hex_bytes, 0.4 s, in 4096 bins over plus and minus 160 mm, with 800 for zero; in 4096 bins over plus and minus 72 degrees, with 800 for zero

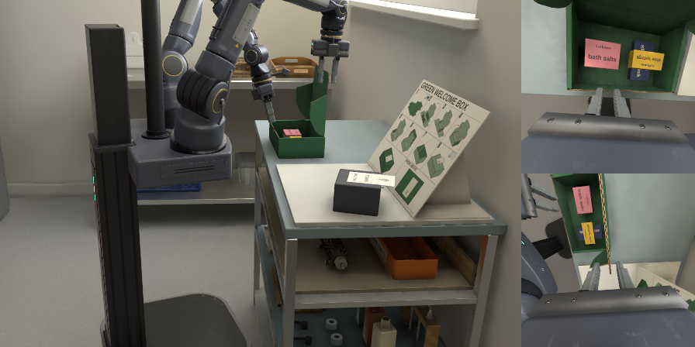R 215 298 1731, -4 100 -1, 99 4 10, 30. L 45 461 1855, 25 96 -15, 10 -18 -98, 20. Base. Camera 554, 1 34 94, 100 -2 0

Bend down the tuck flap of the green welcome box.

93F7FA8038047FC7FCBAB7F8805813800800800D1F800800800
